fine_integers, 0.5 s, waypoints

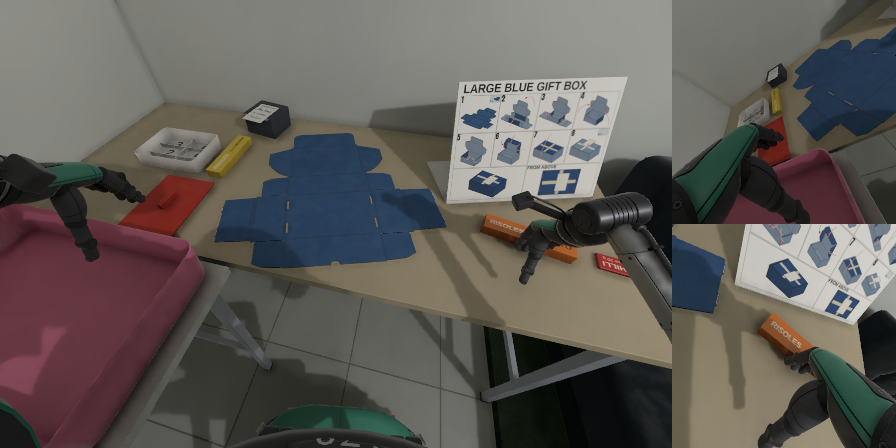R 458 -381 834, -21 9 -97, 89 -40 -23, 96, tips 15 -12 123, 21 106 124, 4 106 126, -13 107 122, -28 104 102. L 370 370 1016, 0 0 -100, -100 0 0, 96, tips 15 12 123, 21 -106 124, 4 -106 125, -13 -107 122, -28 -104 102. Base. Head 3 45. Camera 119 5 1331, 65 4 -76, 6 -100 -1
45812,-38084,83427,-24705,-16029,1951,9600,1506,-1201,12308,2109,10574,12421,399,10603,12553,-1254,10680,12159,-2816,10445,10217,37020,36978,101578,22188,-22207,-13,9600,1503,1199,12309,2111,-10567,12423,401,-10621,12530,-1256,-10690,12154,-2816,-10437,10222,0,0,0,608,7790

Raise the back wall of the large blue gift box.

46138,-33671,88333,-24744,-16035,1913,9600,1492,-1200,12307,2112,10562,12425,393,10631,12533,-1256,10666,12164,-2816,10434,10224,43068,34589,101037,22203,-22217,5,9600,1503,1199,12308,2111,-10567,12423,401,-10621,12530,-1256,-10690,12154,-2817,-10437,10222,26,23,9,613,7788
